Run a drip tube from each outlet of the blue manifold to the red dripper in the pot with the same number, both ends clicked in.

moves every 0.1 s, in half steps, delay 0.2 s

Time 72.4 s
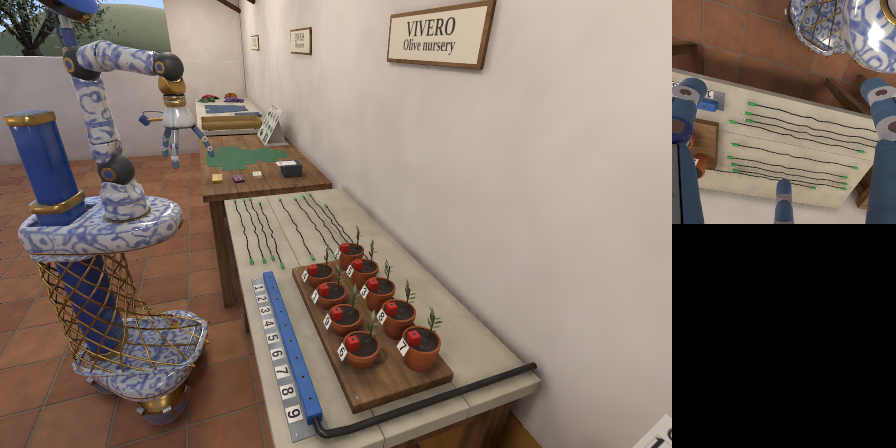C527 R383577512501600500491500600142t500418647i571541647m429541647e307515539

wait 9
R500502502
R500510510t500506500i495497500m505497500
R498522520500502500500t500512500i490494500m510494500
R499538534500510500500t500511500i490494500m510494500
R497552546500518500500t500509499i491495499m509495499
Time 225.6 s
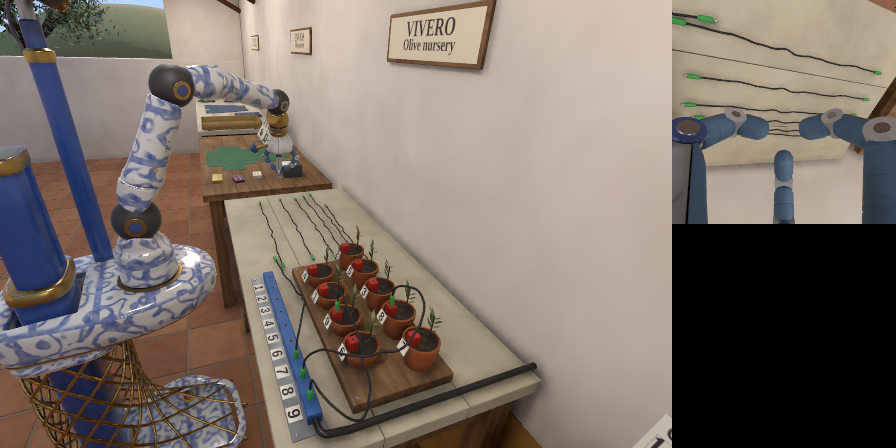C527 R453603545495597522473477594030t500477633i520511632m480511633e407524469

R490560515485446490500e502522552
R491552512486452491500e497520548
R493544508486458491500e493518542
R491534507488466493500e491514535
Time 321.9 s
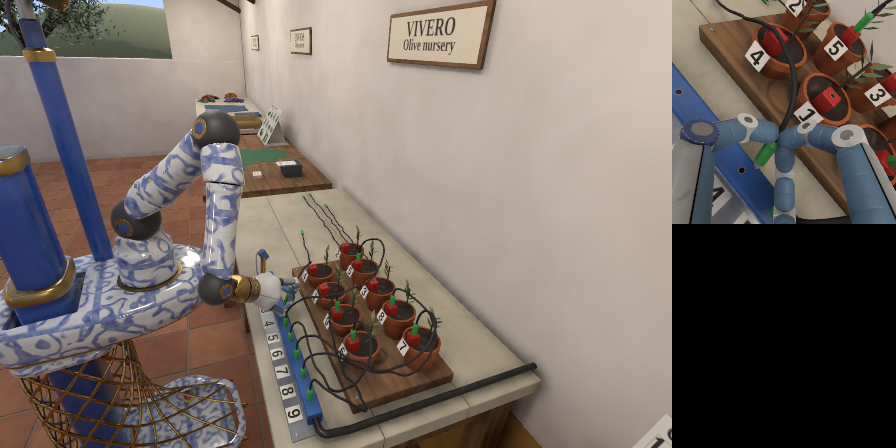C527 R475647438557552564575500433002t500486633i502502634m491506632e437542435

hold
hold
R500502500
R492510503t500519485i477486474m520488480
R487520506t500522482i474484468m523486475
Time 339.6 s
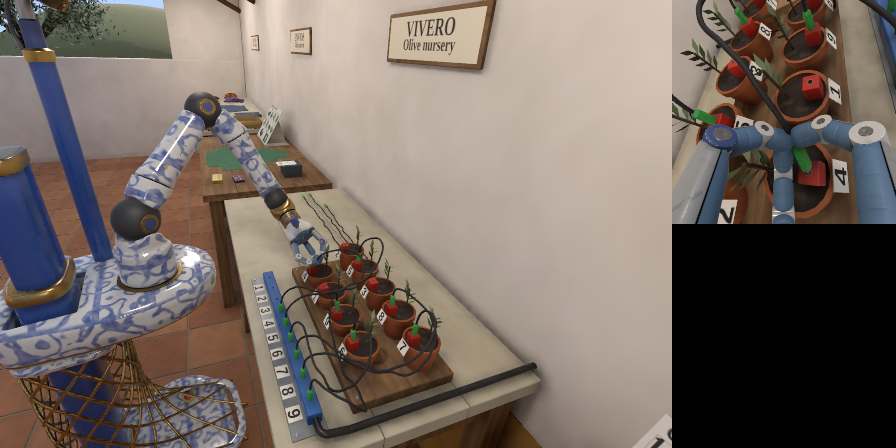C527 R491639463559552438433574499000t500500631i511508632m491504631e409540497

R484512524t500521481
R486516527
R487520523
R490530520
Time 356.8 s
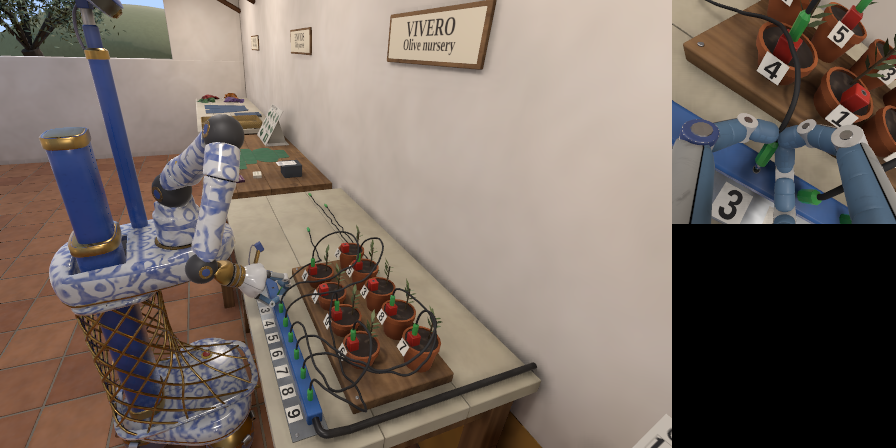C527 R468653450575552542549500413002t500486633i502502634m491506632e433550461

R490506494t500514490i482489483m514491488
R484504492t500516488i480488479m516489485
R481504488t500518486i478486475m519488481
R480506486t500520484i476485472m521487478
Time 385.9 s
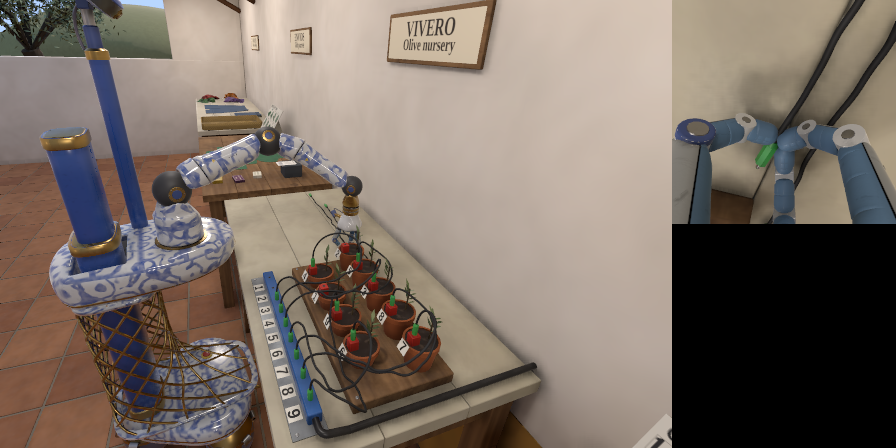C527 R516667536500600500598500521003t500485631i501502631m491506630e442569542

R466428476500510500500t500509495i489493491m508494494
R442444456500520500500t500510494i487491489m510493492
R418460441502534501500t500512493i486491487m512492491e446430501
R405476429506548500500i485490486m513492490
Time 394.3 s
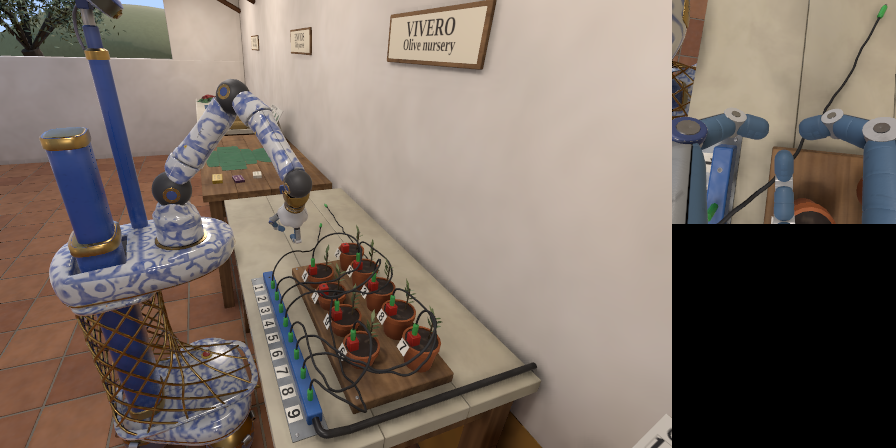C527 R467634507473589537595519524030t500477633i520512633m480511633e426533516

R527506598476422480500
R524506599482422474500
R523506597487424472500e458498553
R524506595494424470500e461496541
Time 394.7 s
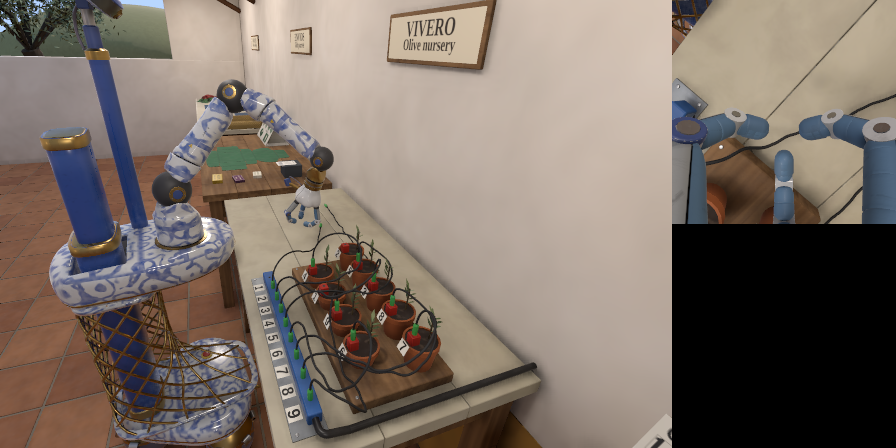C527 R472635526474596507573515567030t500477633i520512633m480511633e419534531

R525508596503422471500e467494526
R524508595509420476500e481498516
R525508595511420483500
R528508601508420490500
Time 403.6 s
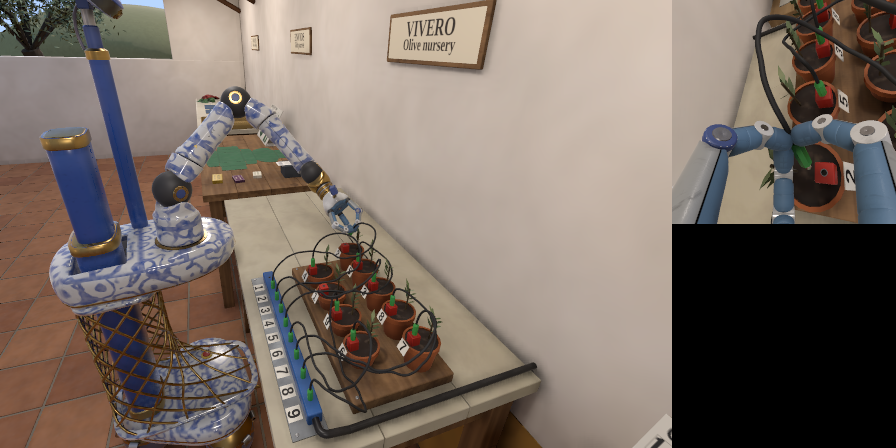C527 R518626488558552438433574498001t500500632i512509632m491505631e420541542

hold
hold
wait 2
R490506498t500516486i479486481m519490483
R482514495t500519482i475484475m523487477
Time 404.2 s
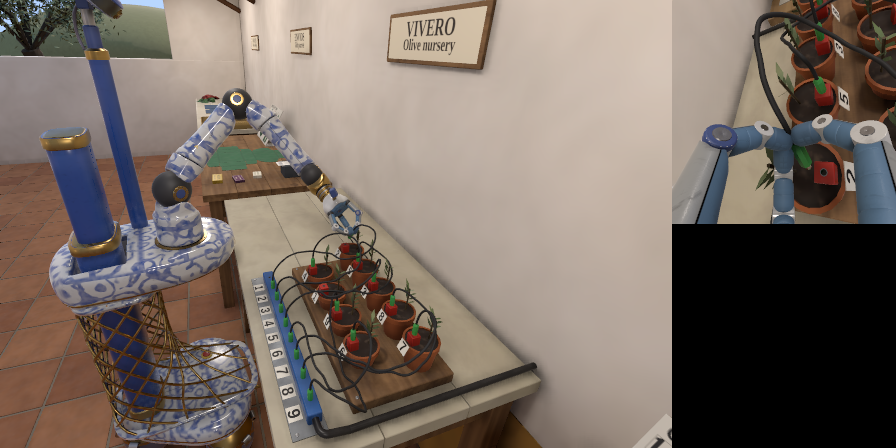C527 R518627488559552438433574499001t500500632i512509632m491505631e421542542

R486518497
R494518498t500519482i475483474m523487476
R500518500i475483475
R501518503
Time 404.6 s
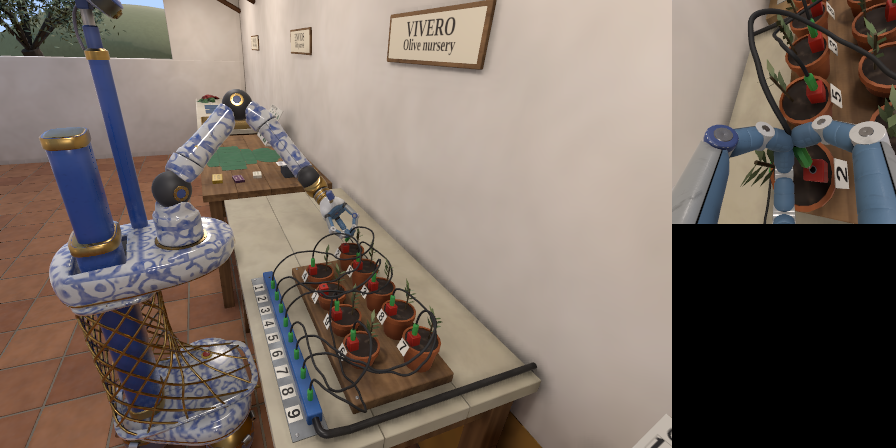C527 R515630487559552438433574499001t500501631i510509631m491505631e420544544

R500516504
R498514506
R494512510m523487476
R492510516
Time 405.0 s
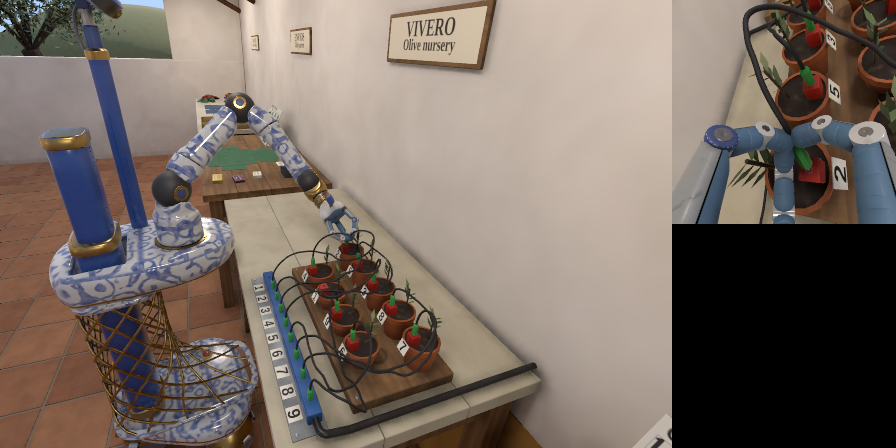C527 R515632487558551437433574499000t500501631i510509631m491505631e422545546

R488512519i475483474
R487514523
R489518524
R492520521
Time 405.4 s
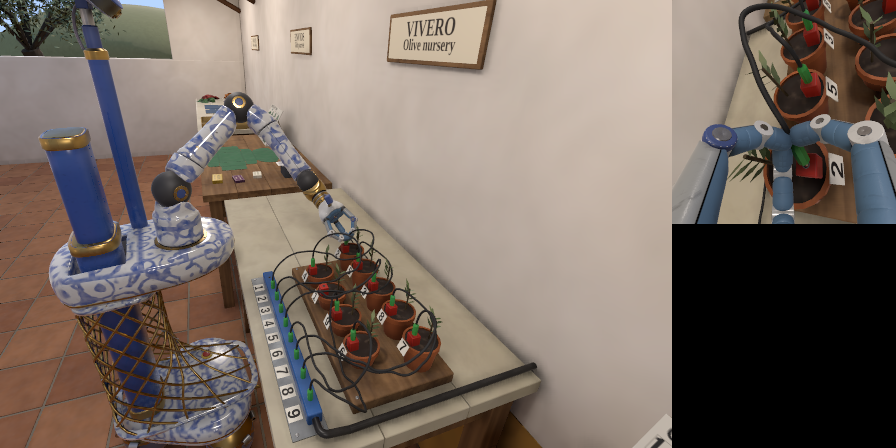C527 R513632488558551437433574499000t500499631i511507632m491503631e420545546

R493530519
R495534513
R495534509501498503500
R494532504
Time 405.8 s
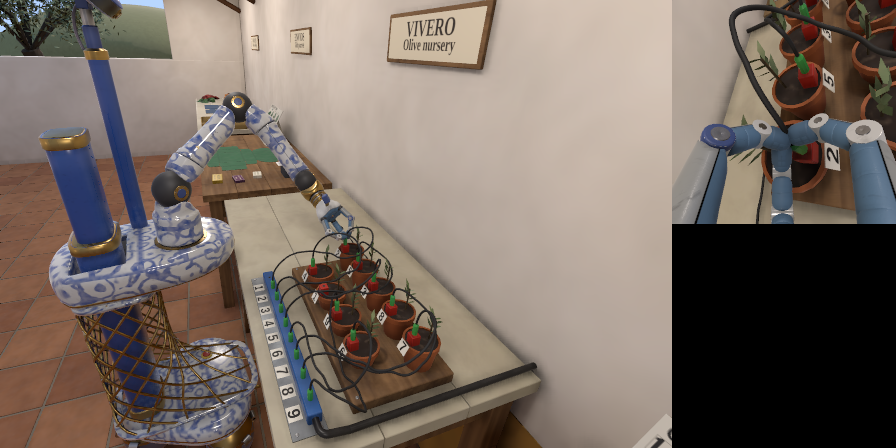C527 R512634491559551437434575498000t500497631i511504632m491502631e419546548

R498530499i475492476
R503528499i475493477
R501528503
R498528506
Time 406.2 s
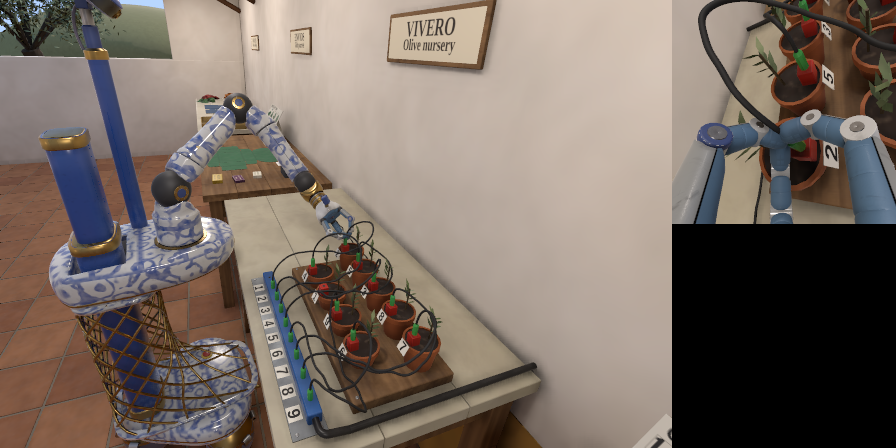C527 R512634491559551437433574498000t500496632i511498629m491501631e420546548

Ri475494478
hold
hold
R499506504
R499488504
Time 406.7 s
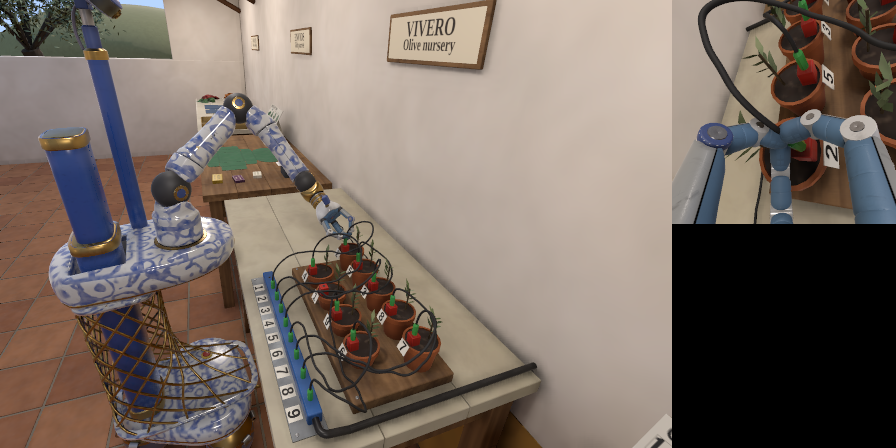C527 R512634491559551437433574498000t500496632i511498629m491501631e420546548

R497486501
Ri475490477m523488475
Rt500518483i477490480m522488478
R497496501t500515486i480491484m519489482
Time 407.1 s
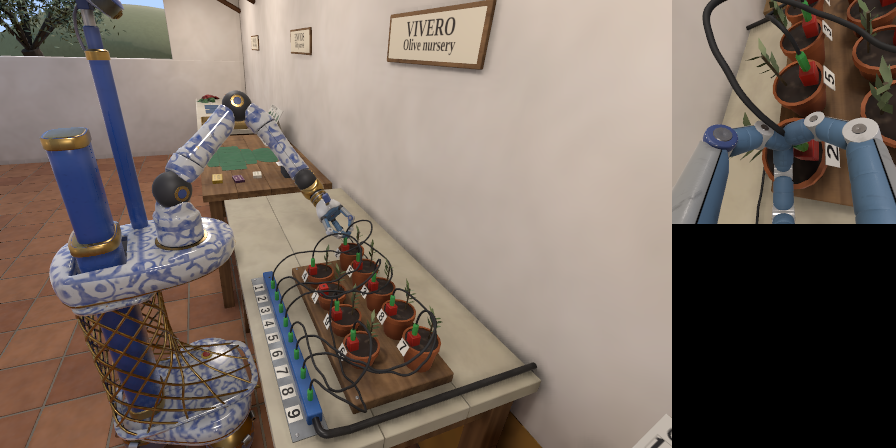C527 R512633491559552438433574498000t500501632i510503630m492505632e418544546

Rt500513488i482493487m516491485
Rt500511491i485494490m514492488
Rt500509493i488496493m511494491
Rt500506495i491498496m507496494
R498500499t500503497i495500498m504498497
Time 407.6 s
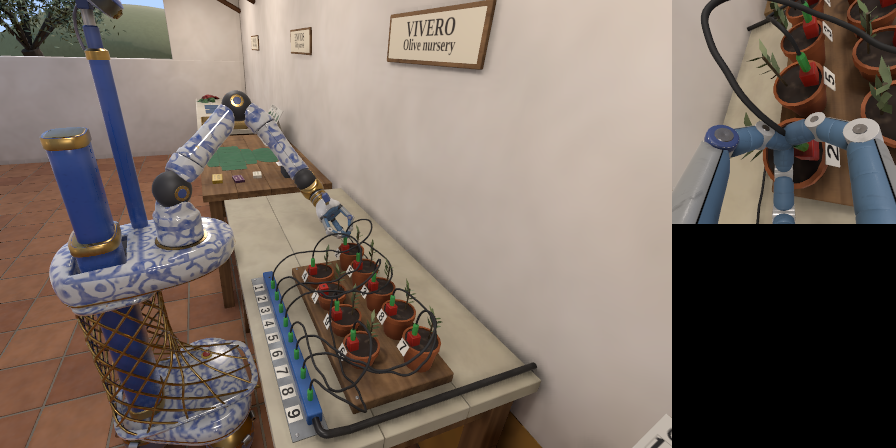C527 R512633492559552438433574498000t500500633i510503631m491505632e418544547

R498506499m504498497
R498508499t500502497i496501498m504498497
R497502501t500494499i500503500m499501499
R499498502t500484500i506508501m493504500
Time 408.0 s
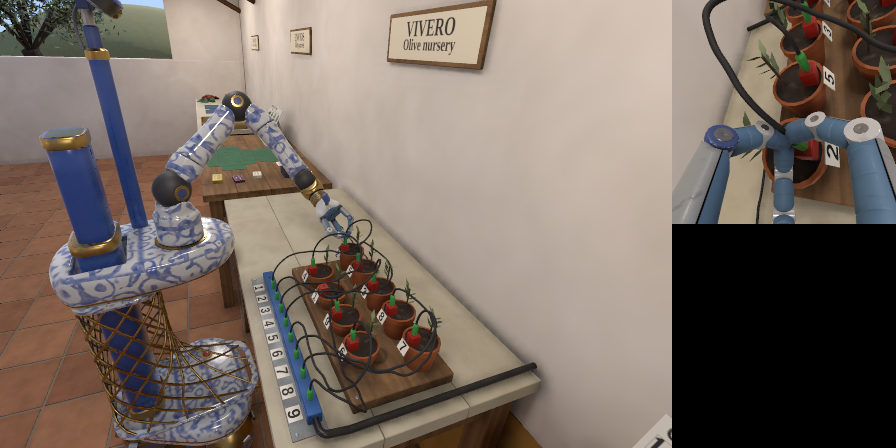C527 R512633492559551437433574498000t500499633i511502631m490505632e419544547

R499496502t500479501i508509501m491506500
R493492506t500482500i506509500
R484486513t500491499i506508500
R477476521i505507500
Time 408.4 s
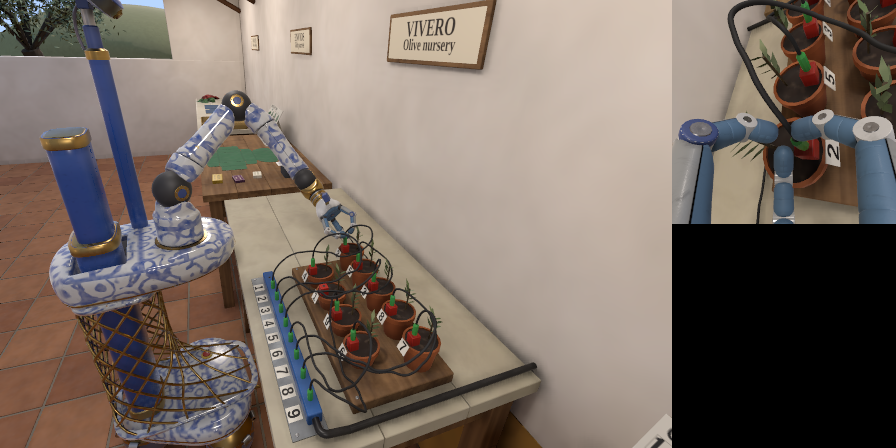C527 R512632492559552438433574498024t500479634i517508633m482510632e418543546

R477464527i502502500m499501500
R493454529504508506500i500499500
R514440531514526520500t500501500i499498500
R528442534526542532500
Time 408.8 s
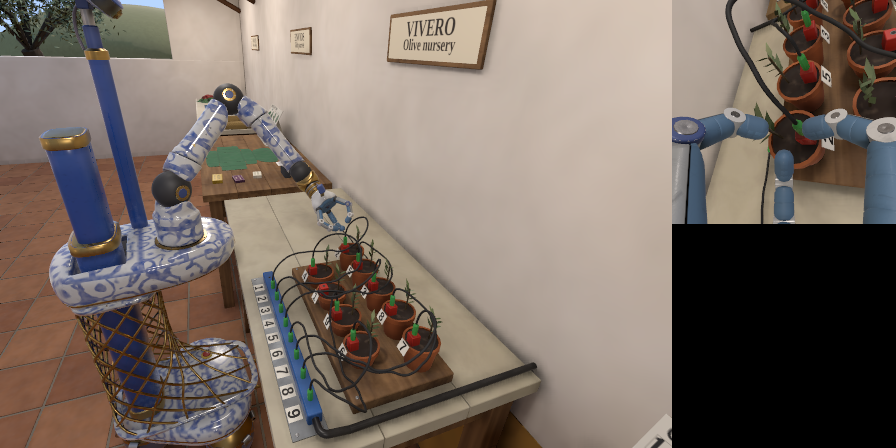C527 R508624498557553437432573500032t500476633i521514633m481512632e412536542

R532462540535556537500i499499500
R534480545542566535500
R536494546551570528500
R535502542555572519500
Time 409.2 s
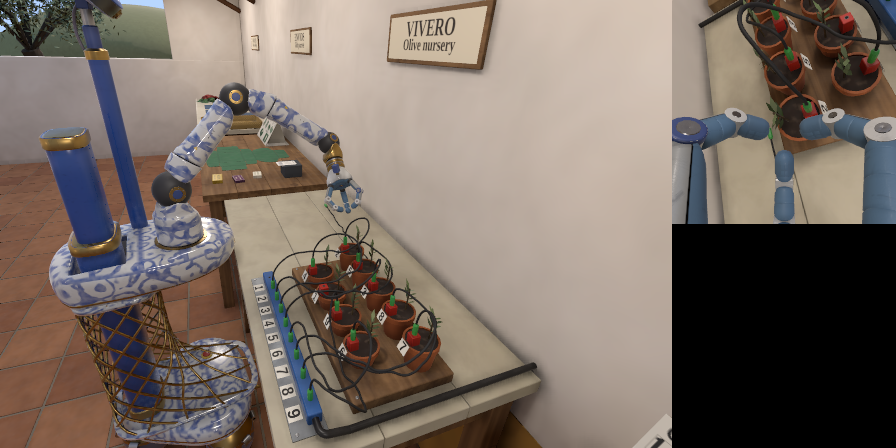C527 R514615508509581442428545553030t500477633i520512632m480512632e428541531

R532506538556572504500
R531510537555572491500
R529514537547572479500
R529522537539574472500
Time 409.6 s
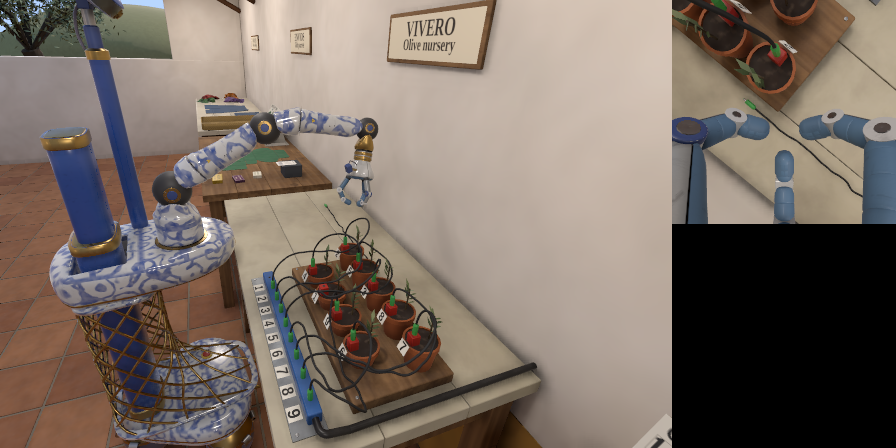C527 R520616517488597477462517591030t500477633i520512632m480512632e447559520

R528534539523580474500
R527546536510586485500
R523558530503588493500
R514564518500588496500
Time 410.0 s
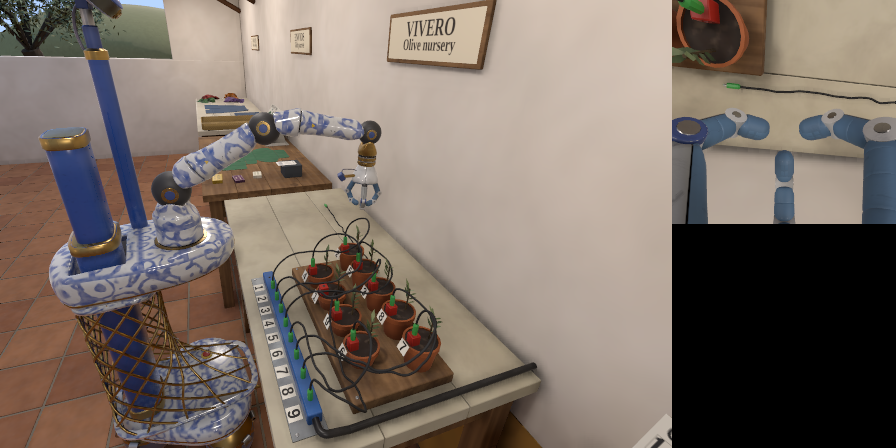C527 R526623526498600499522501597030t500477633i520512632m480512632e447557519

R506570511499588497500
R505576504499582497500
R502580501501558498500e507526522
R498578499500536500500
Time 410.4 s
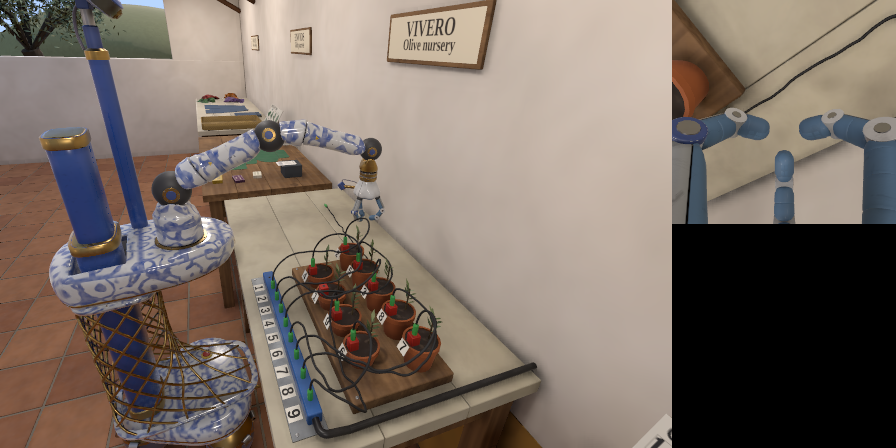C527 R529639529500600500578501563030t500477633i520512632m480512632e449564523

R498560499500516500500
R501536498501504498500
R501516498
hold
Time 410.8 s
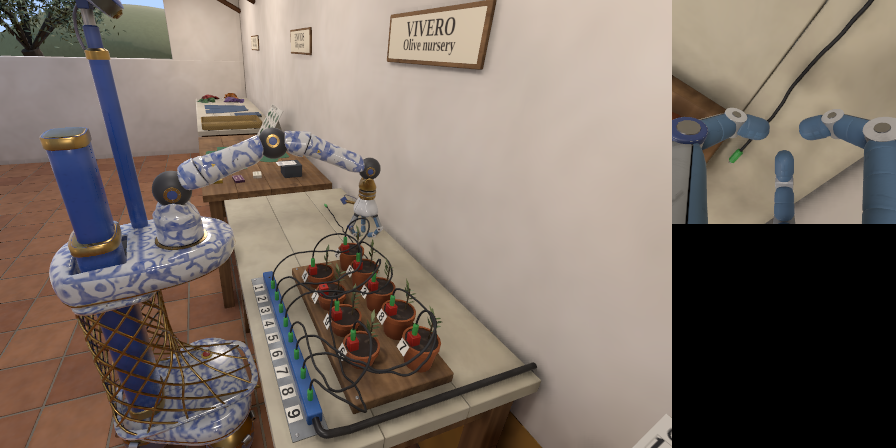C527 R529652529500600500587500549030t500477633i520512632m480512632e450569525

hold
R499500502
R498510506
R496522509
R496536516500504500500
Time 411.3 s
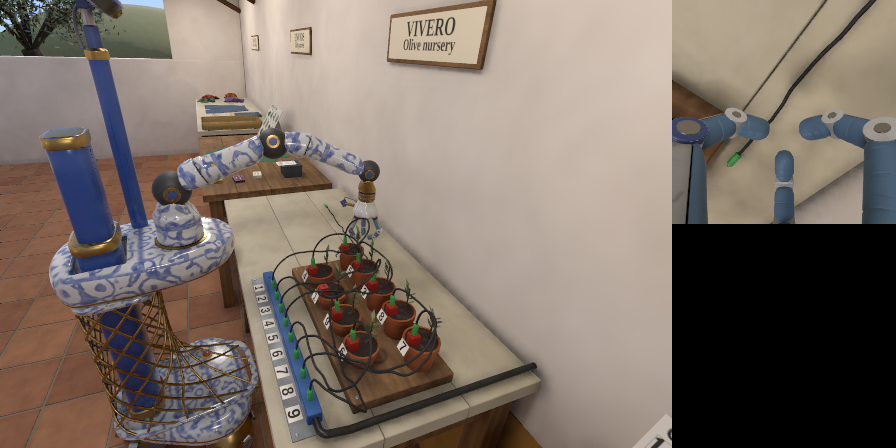C527 R528653529500600500587500549030t500477633i520512632m480512632e450569526

R495546518
R496544516500504500500
R496536509
R499532504
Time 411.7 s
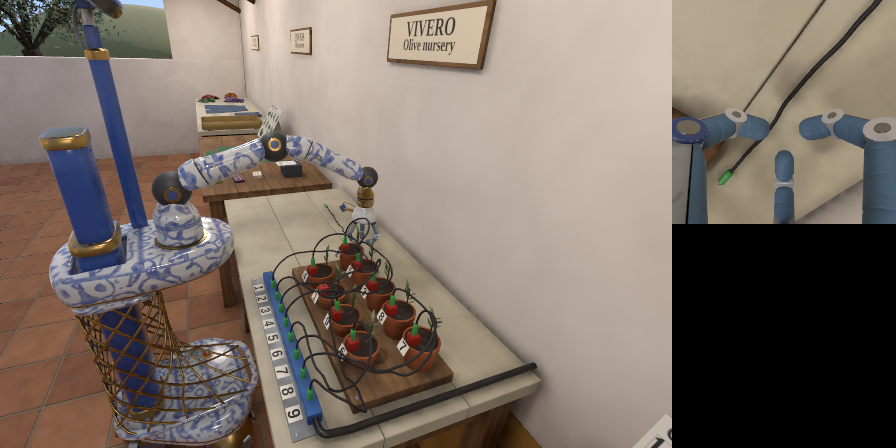C527 R528662533500600500588500547030t500477633i520512632m480512632e451573528

R499532502
R500528500
R500518500
R498510499
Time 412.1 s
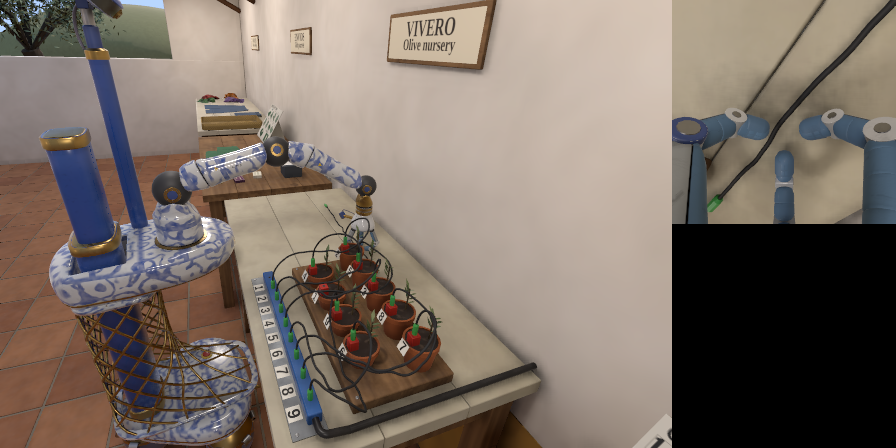C527 R527669534500600500589500546030t500477633i520512632m480512632e452577528

Ri500500501
Rt500504501i497498501m503498501
hold
Ri497498501m503498501
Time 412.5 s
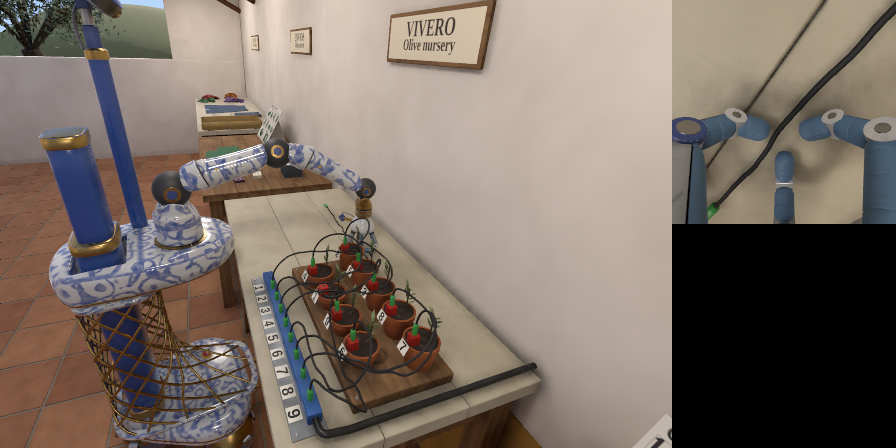C527 R527670534500600500589500546029t500478632i519511632m481511632e452577528

Rt500503501i497498501m503498501
Rt500503501i497498501m503498501
Ri497498501m503498501
Rt500503501i497498501m503498501
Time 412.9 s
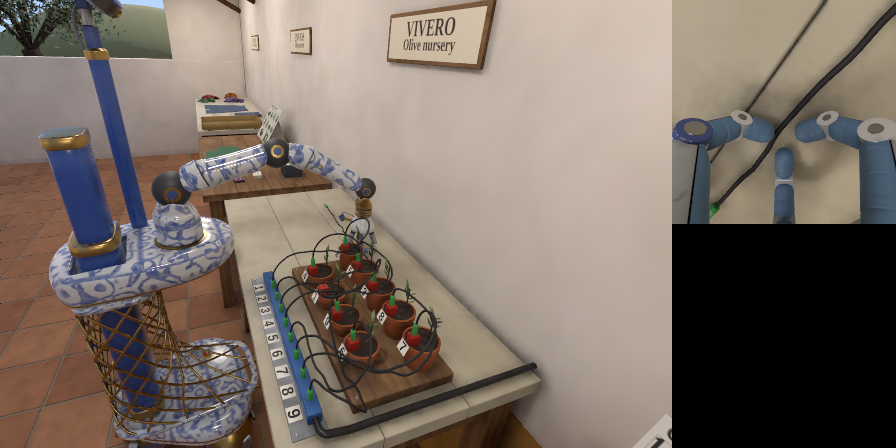C527 R527670534500600500589500546019t500483632i515509632m485509632e452577528

Rt500503501i497498501m503498501
Rt500503501i497498501m504498501
Rt500504501i496498501m504498501
Ri496498501m504498501
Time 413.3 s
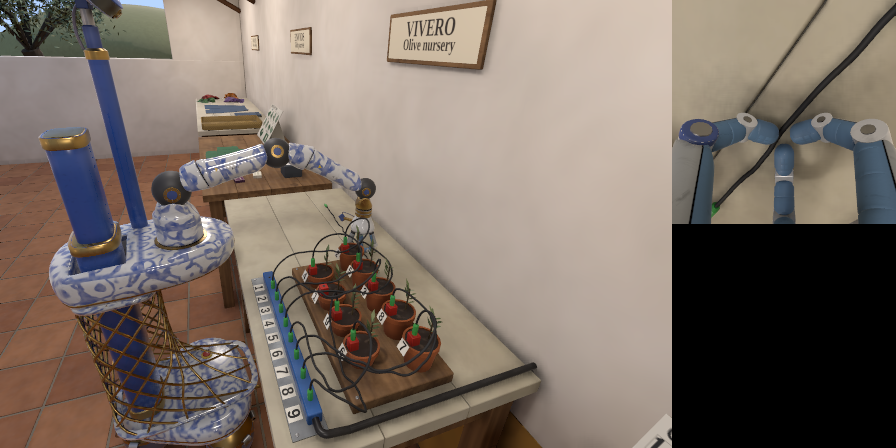C527 R527670534500600500589500546011t500487632i512507632m489507632e452577528

Rt500504501i496498501m504498501
Rt500504500i496498500m504497500
Rt500505500i496497500m504497500
Rt500501499i499499499m501499499
Rt500506496i493495495m507495495
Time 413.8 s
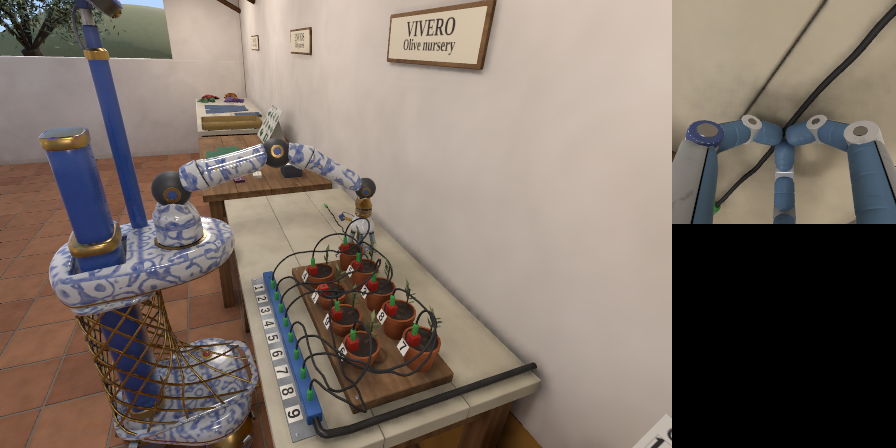C527 R527669534500600500589500546005t500490633i509506633m492505633e452577528

Rt500510492i487492489m513492489
Rt500513491i483490486m517490486
hold
Rm516490487
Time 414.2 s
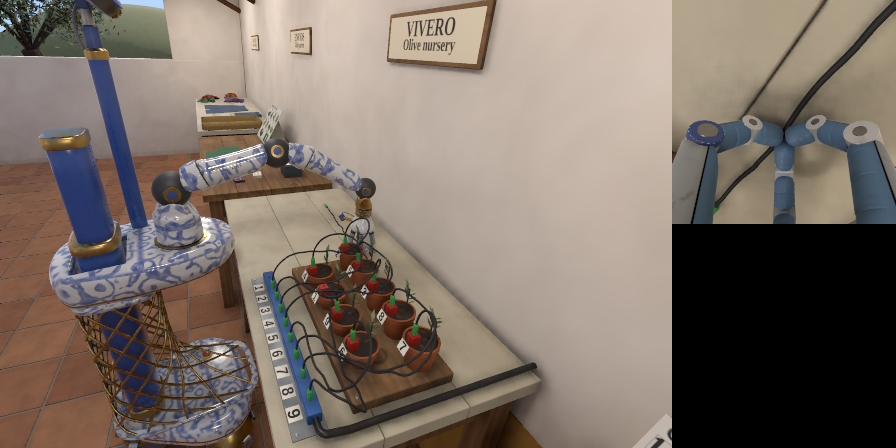C527 R527670534500600500589500546003t500490632i508505632m492505632e452577528

hold
hold
R497496507
R491482518
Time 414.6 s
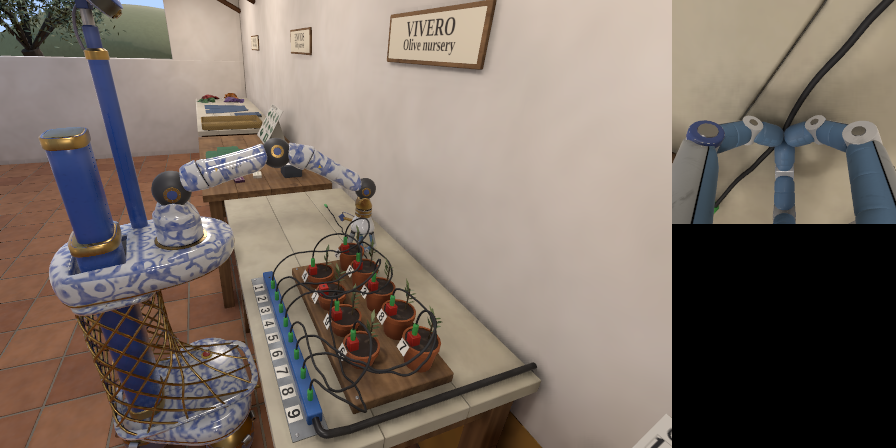C527 R527670534500600500589500546003t500491632i508505632m493505632e452577528

R484468535
R477462549m516490486
R473474560
R469490565
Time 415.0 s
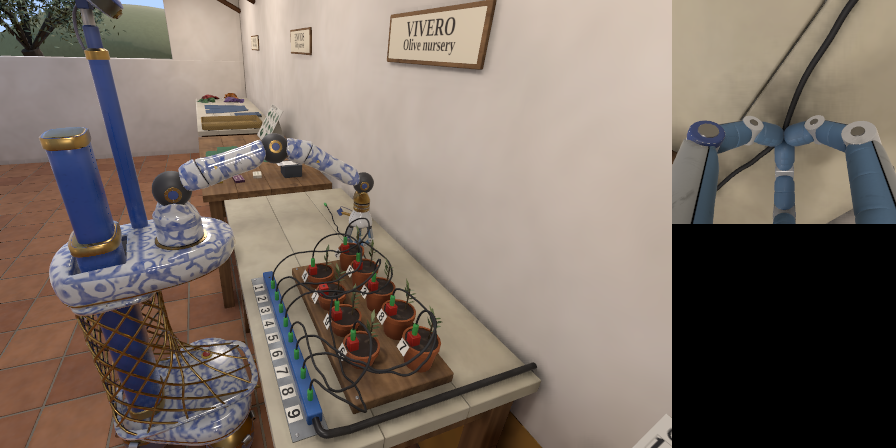C527 R524664541500600500589500546003t500491633i508505633m493505633e449572532

R468498567
R468506567
R472518562
R475530555
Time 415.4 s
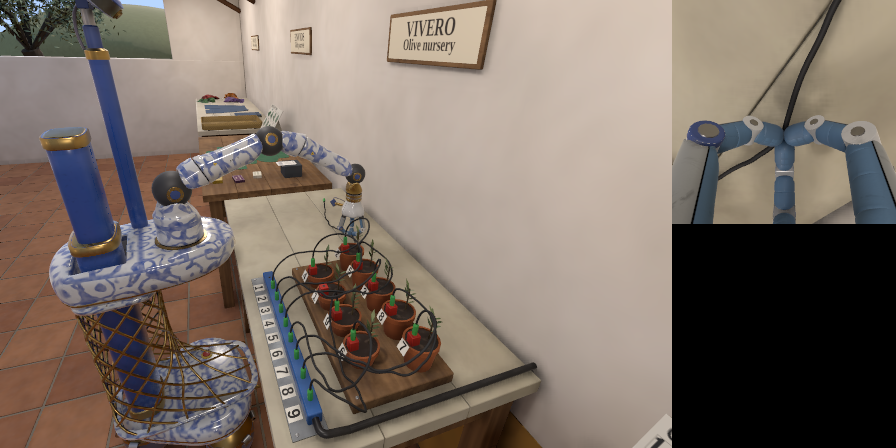C527 R517663556500600500589500546003t500491633i508505633m493505633e444570540

R482530540
R489522524500500500500
R495512509t500506494i490494491m509494491
Rt500495498i502501497m497501497
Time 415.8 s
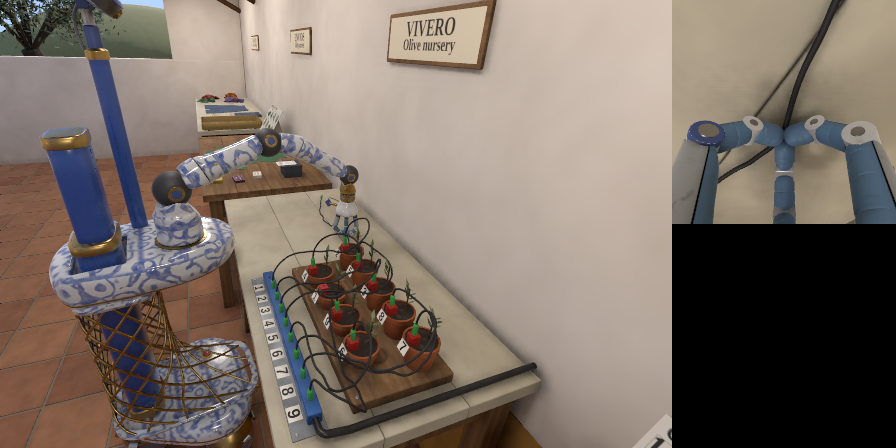C527 R513669565499600500589500546003t500491633i508505633m493505633e442573545

Rt500487500i511506500m489506500
Rt500487501i513508501m486508501
Rm489506502
hold
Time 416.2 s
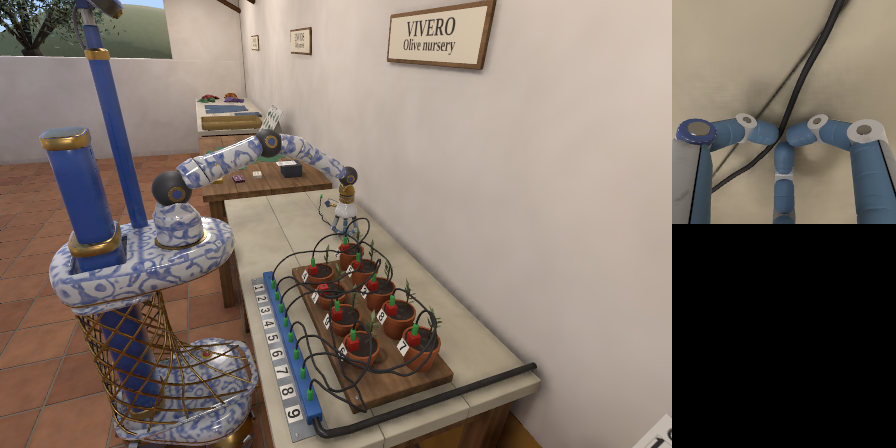C527 R513670565500600500589500546025t500479632i517510632m483510632e442573545

R500500500t500499500
hold
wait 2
R500484500i501501501
R500464500
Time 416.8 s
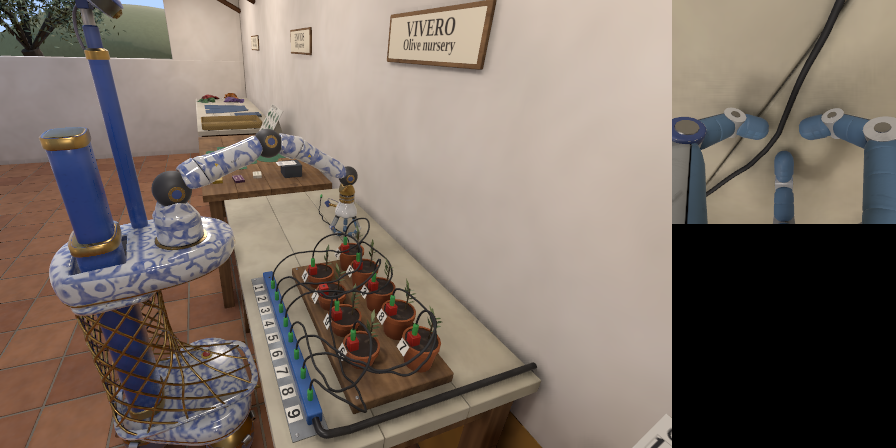C527 R513670565500600500589500546031t500477633i520512632m480512632e442573545

R500438500i499500500e487472501
R503418499
R506410485500504500500
R513412466500508500500
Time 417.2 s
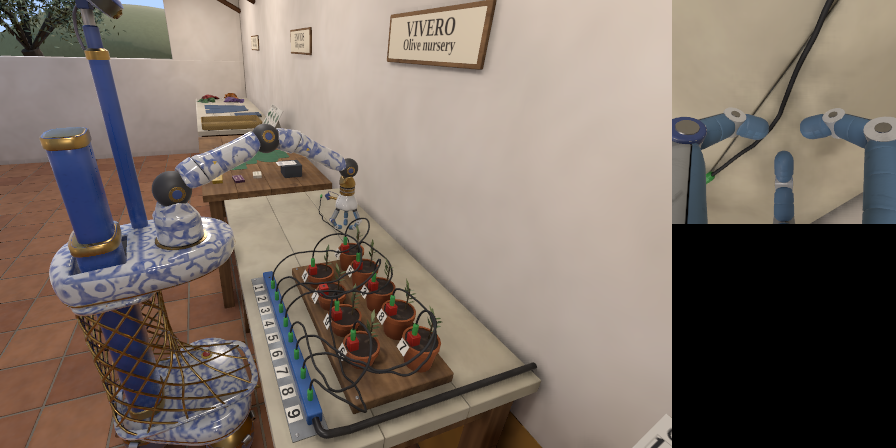C527 R513657565500600500589500546031t500477633i520512633m480512632e440567544

R524436438500512500500
R536464413499514502500
R541488398499516502500
R541510394500516500500
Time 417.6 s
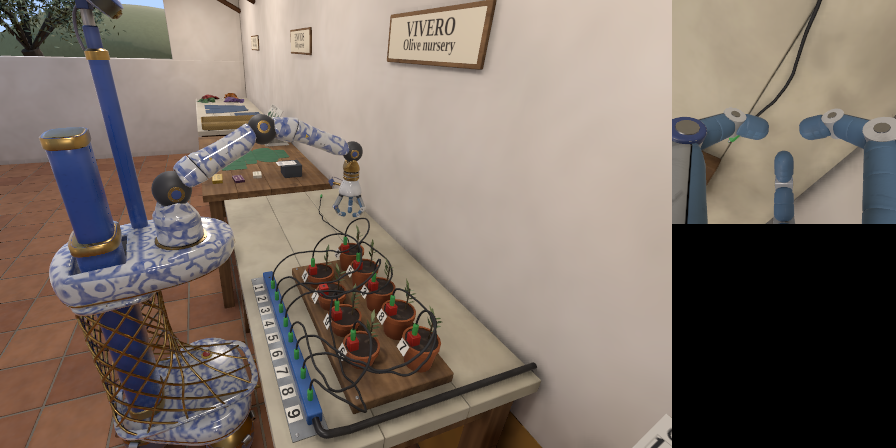C527 R518642552500600500592500538031t500477633i520512633m480512632e441560537

R535528409498510499500
R526542433498506499500
R514542463m501500500
R506532485
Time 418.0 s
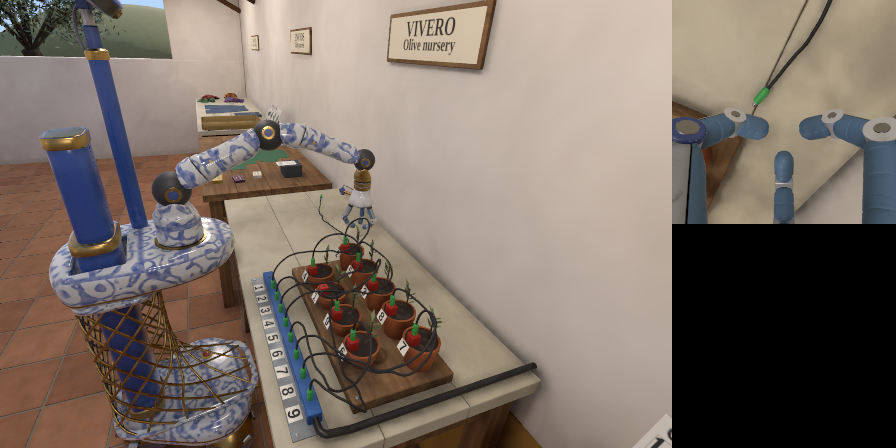C527 R526648532500600500595500530031t500477633i520512633m480512632e447565528

R500518494
hold
R500500500
hold
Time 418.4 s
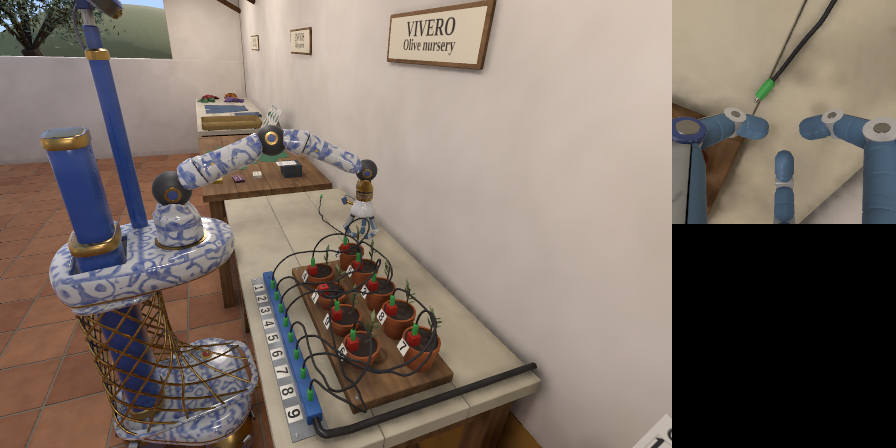C527 R526652530500600500595500530031t500477633i520512633m480512632e449566527

R499502502
R492510503500502500500
R487520506500508500500
R480534507500516500500e492500521
R475544510500520500500
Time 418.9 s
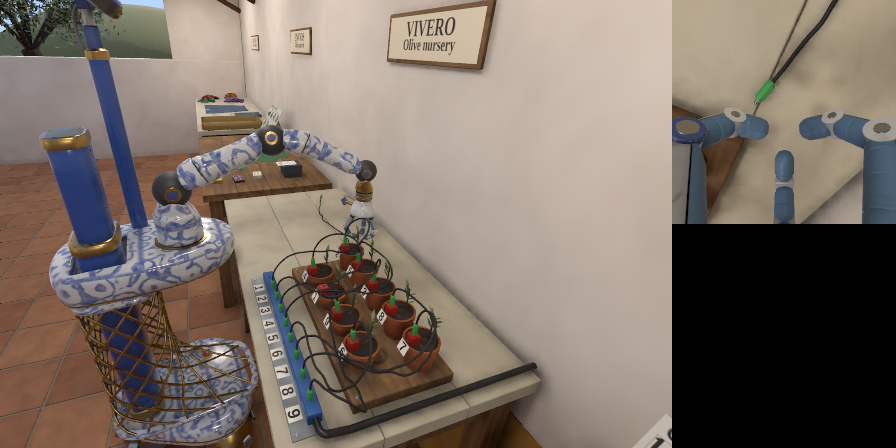C527 R525654531500600500596500528031t500477633i520512633m480512632e448566528

R477542508500518500500
R485538505500514500500
R492536503
R495534502500502500500
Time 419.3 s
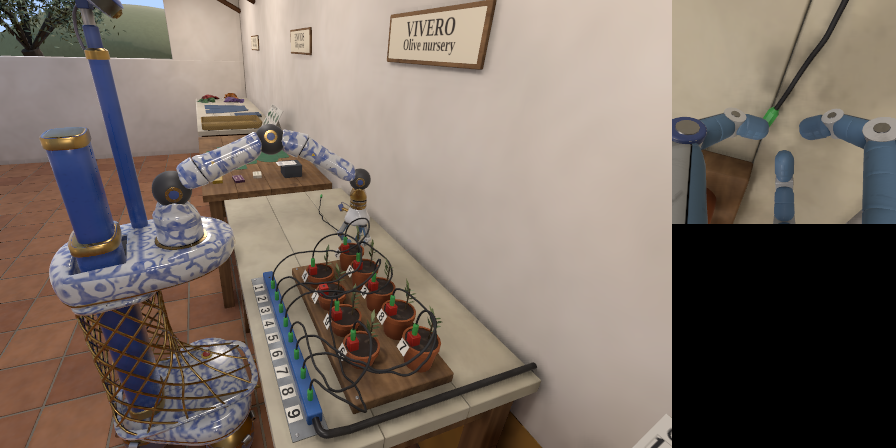C527 R521663533500600500599500515031t500477633i520512633m480512632e447567532

R497526501
R500518500
R501510498
hold
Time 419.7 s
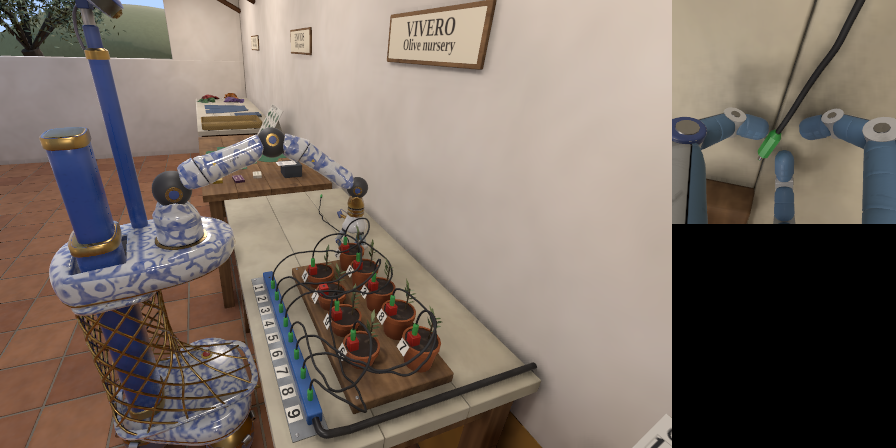C527 R520670533500600500599500513030t500477632i520512632m480512632e448570533

Rt500504501i497498501m503498501
hold
Rt500504501i497498501m503498501
Rt500503501i497498501m504498501
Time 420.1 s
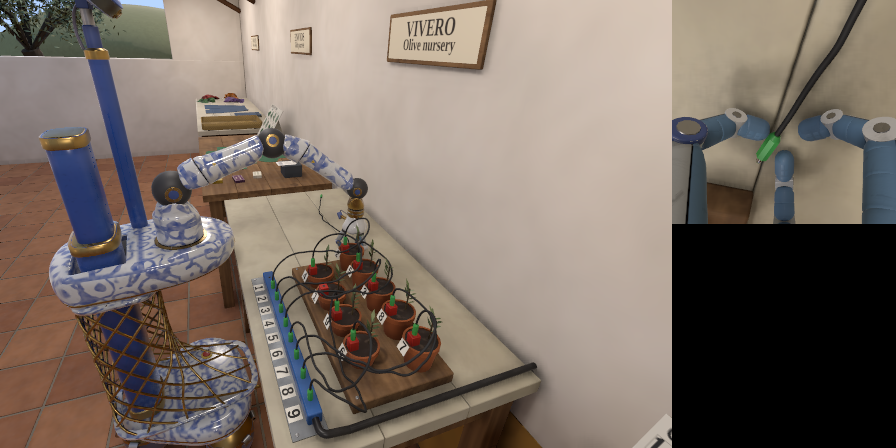C527 R520670533500600500599500513025t500480632i518510632m482511632e448570532

Rt500503501i497498501m504498501
Rt500503501i497498501m504498501
Rt500499500i496498500m504497500
Ri496498500m499500500
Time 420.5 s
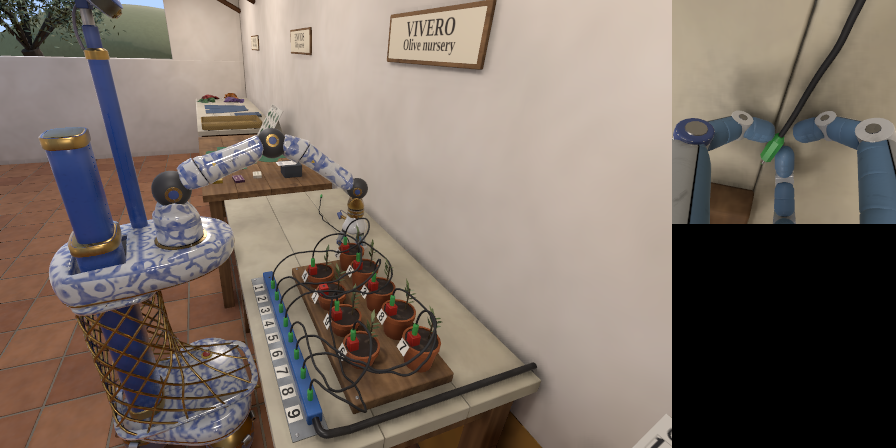C527 R520670533500600500599500513018t500483632i515508632m486509632e448570532

Ri496498500
Ri497498501
Ri497498501
Ri497498501
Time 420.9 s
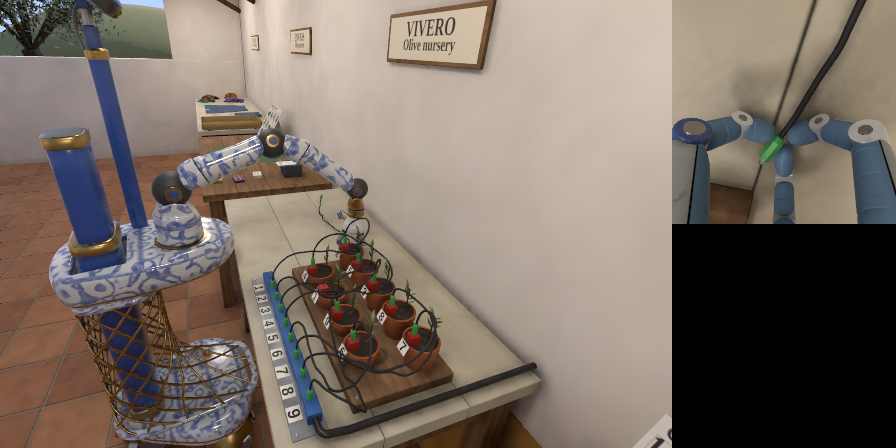C527 R520670533500600500599500513014t500482631i510506631m487508631e448570533

Ri497498501
Ri497498501
Ri497498501
Ri497498501
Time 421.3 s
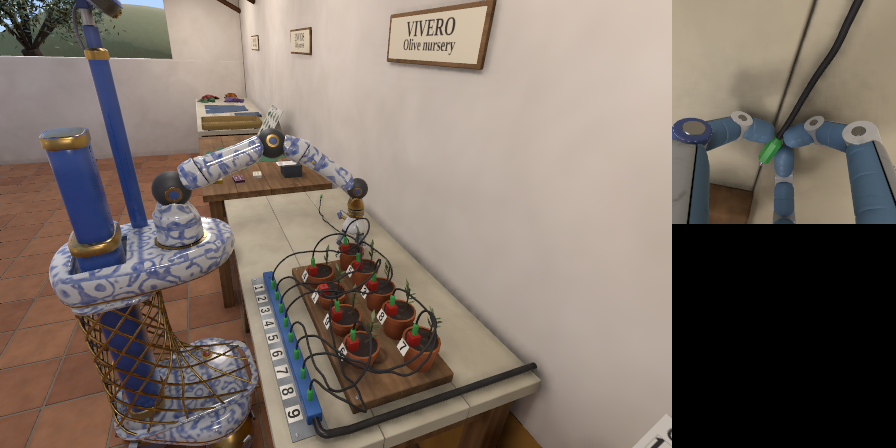C527 R520670533500600500599500513012t500482631i506504631m486508631e448570533

Ri497498501
Ri497498501
Ri497498501
Rt500500501i501500501
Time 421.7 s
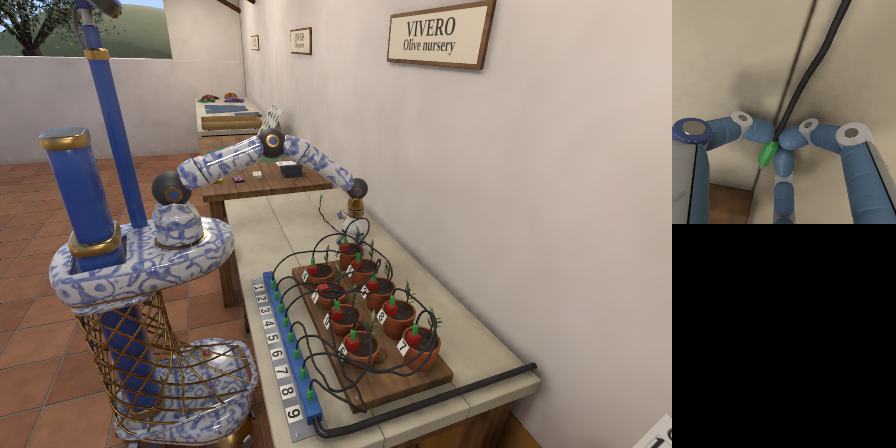C527 R520670533500600500599500513009t500482631i503502631m486508631e448570533

Rt500505498i495498496m505497497
Rt500510496i490495491m511494493
Rt500512494i487492488m514492490
hold
